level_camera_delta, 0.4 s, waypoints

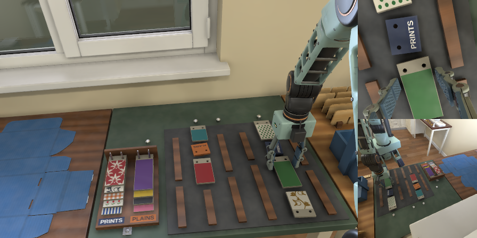R 286 670 614, 0 100 0, 100 0 6, 67. Camera 703, -3 62 78, 100 5 0

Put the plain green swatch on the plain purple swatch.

R500500500500500500479
